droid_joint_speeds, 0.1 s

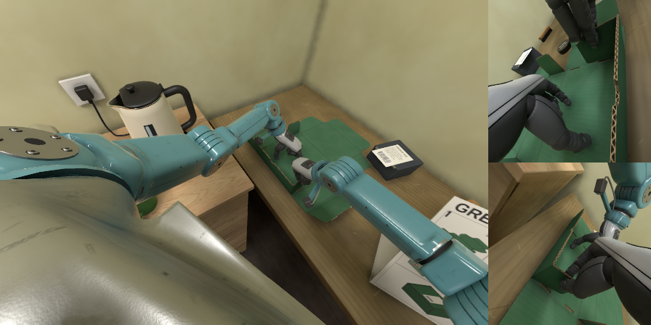R joints 61 3 -84 71 41 -47 7, 489 108 62, 19 -8 -98, 42 91 1, 0, tips 13 40 124, 17 51 125, 7 45 63. L joints 49 11 -13 39 54 -71 -79, 574 203 17, 2 0 -100, -36 93 0, 40, tips 18 -9 124, 16 -86 125, 6 -43 74. Torso joints 370. Base. Head 38 53. Camera 103 45 618, 47 37 -80, 62 -78 0

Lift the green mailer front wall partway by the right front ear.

[0.00, 0.00, 0.00, -0.01, 0.01, 0.00, -0.01, 1.00, 0.000, 0.000, 0.000, 0.000, 0.000, 0.000, 0.000, 0.000, 0.000, 0.01, 0.00, 0.00, -0.02, 0.00, 0.01, -0.01, 0.52, 0.000, 0.000, 0.000, 0.000, 0.000, 0.000, 0.000, 0.000, 0.000, 0.000, 0.000, 0.000, 0.00, 0.00, 0.00]
